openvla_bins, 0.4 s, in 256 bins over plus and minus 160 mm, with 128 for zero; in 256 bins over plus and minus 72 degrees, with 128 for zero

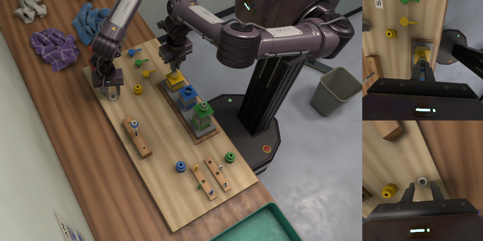R -274 -111 1300, -4 48 88, -99 10 -10, 42. L -22 -201 1232, -4 48 88, 86 -43 28, 10. Base. Camera 1168, 3 -48 -88

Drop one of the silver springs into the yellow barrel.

128 128 128 128 128 128 97 128 132 136 128 128 128 18 128 128 128
